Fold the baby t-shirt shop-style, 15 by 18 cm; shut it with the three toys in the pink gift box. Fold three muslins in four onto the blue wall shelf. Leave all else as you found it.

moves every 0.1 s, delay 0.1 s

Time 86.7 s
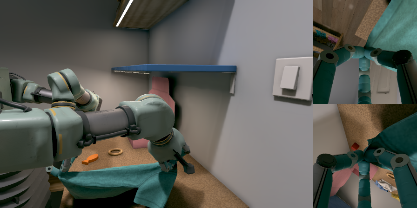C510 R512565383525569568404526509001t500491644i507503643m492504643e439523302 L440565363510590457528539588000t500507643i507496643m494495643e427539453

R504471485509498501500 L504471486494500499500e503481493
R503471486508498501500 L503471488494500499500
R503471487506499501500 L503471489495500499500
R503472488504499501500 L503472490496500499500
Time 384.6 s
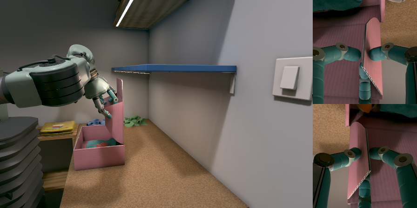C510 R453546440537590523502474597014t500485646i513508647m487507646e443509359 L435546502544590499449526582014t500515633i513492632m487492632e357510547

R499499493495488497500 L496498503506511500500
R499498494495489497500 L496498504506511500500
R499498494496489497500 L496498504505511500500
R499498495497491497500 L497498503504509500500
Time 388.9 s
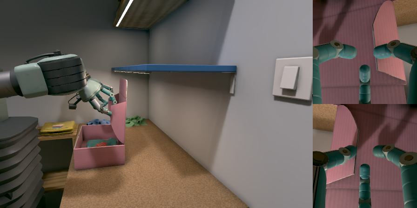C510 R450544450560575527490473596029t500478647i519512647m480511647e442505369 L438544493565575507459527587029t500522633i519489633m480488632e360511546

R497499494500500501500 L494498502
R497499494 L494498502500500501500t500501500
R497499493 L494499503
R496499493t500499500 L494499503
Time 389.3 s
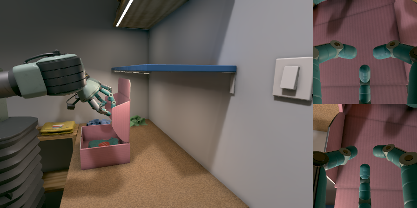C510 R449544448560575527491473596029t500478646i519512647m480511647e442505368 L436544495565576507459527587029t500522632i519489633m480488632e359511546

R496499493 L493499502
R496499493 L493499502499500501500
R497499493 L494499503
R497499494500500501500 L494499503
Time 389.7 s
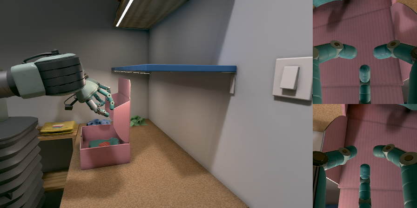C510 R448545446560576527491473596029t500477646i519512647m480511647e442505366 L434545496564576506459527587029t500523632i519489633m480488632e355512548

R497499494 L494499502
R497499493 L494499502
R497499493 L494499502500500501500
R496499493500500501500 L494499502
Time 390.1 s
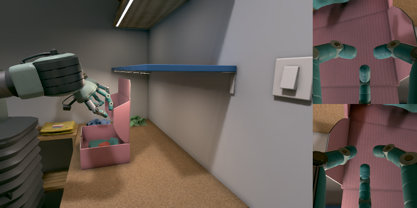C510 R447545444559576527491473596029t500477646i519512647m480511647e442505365 L432545497564577506459527587029t500523632i519489633m480488632e353512548

R496499494 L494499502
R496499494 L494499502500500501500
R495499494 L493499502
R495499494499500501500 L493498501
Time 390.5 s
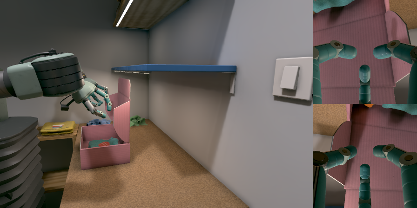C510 R446545442558577527491473596029t500477646i519512647m480511647e442505363 L430545499563578506459527587029t500523632i519489633m480488632e350513549

R495499495 L493499500
R495499495 L493499500500500501500
R494499495 L493499500
R494499495500500501500 L493498499
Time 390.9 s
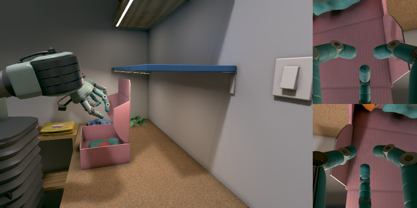C510 R444545440557577527491474596029t500477646i519512647m480511647e442504362 L427545499562578506458526587029t500523632i519489633m480488632e348513550

R494499496 L493499499
hold
hold
hold
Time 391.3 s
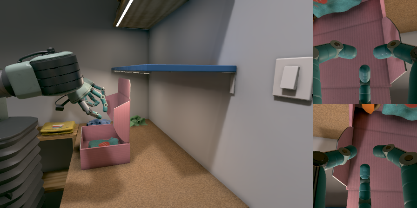C510 R443545439557578526492474596029t500477646i519512647m480511647e442504362 L426545500562578506458526587029t500523632i519489633m480488632e347513550

hold
B493502500
B479506500
L496497498500500500500 B466510500
B460511500
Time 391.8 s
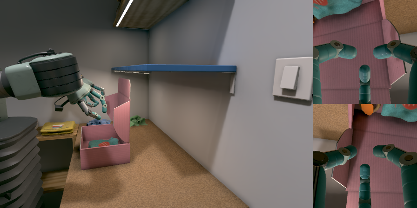C510 R441546439556579526492474596029t500477646i519512647m480511647e438504363 L424546500561579506458526587029t500523632i519489633m480488632e343513550

B465510500
B478506500
hold
hold
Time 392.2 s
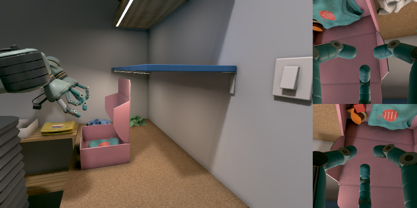C510 R421544441558577526491474596029t500477646i519512647m480512647e424504363 L404544500563578506458527587029t500523632i519489633m480488632e329513551

hold
L498498500
hold
hold
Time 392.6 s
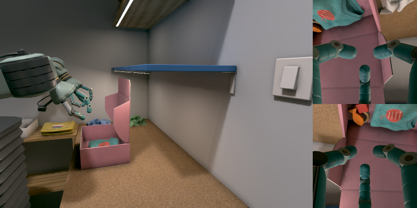C510 R426546440556578526492474596029t500477646i519512647m480512647e424504363 L409546500561579506458526587029t500523632i519489633m480488632e330513551

hold
hold
hold
hold
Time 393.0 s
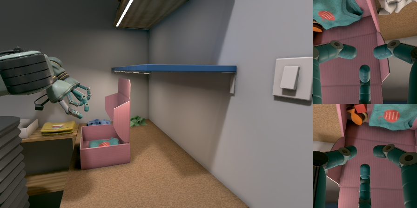C510 R424545440557578526491474596029t500477646i519512647m480512647e424504363 L407545500562578506458526587029t500523632i519489633m480488632e329513551

hold
R498498499 L498498499i500499500
Lt500507506i506496506m494497506
Lt500525515i522487515m479488515
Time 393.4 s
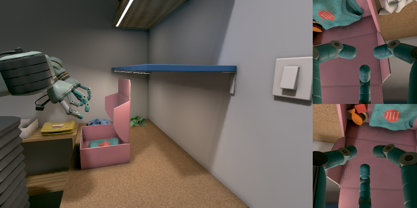C510 R424545440557578526492474596029t500477646i519512647m480512647e424504363 L407545500562579506458526587029t500523632i519489633m480488632e329513551

Lt500543515i537479515m464479515
Lt500547508i543475508m457475508
Li529483501m471483501
Lt500519497i518490497m482490497
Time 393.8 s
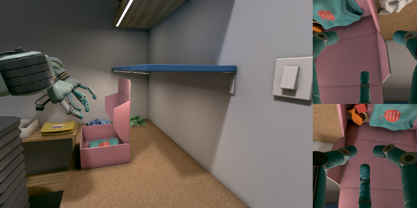C510 R425545440557578526492474596029t500477646i519512647m480512647e424504363 L408545500562579506458526587108t500563649i553469650m447469649e329513551

hold
hold
hold
R499498500499499499500 L499498501500501501500t500499500i499500500m501500500
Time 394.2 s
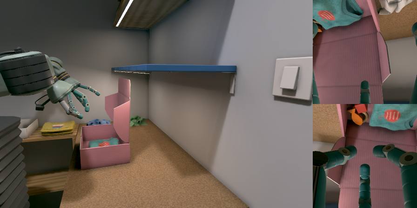C510 R424545440557578526492474596029t500477646i519512647m480512647e424504363 L407545500562579506458526587142t500582647i571459647m429459647e329513551

R499496501498497498500t500499500i501500500m499500500 L498498505499502502500t500497500i498501500m502501500
R498492504496494496500 L497498511498504505500t500494501i495503502m505503502
R498489506494491495500t500498500i502501500m499501500 L496498517497506507500t500497500i498501500m502501500
R498487509492488493500t500499500 L497498521496508509500t500496502i495503502m505503502
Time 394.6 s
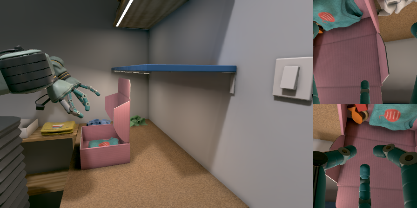C510 R424544441558577526487476596031t500477646i520512647m480512647e423503364 L407545502559581503459526588142t500579647i569460647m431460647e327513551

R499486510490486492500t500498500m498501500 L498499524495509510500t500490503i486508504m514508504
R499486510489486491500t500499500 L499499525495509510500t500497500i498501499m502501499
R499486510489486491500t500498500i501501500m498501500 L499499524494509509500t500500498
R499486511490486491500t500499500 L500499522494509508500t500502498i504497497m496498497
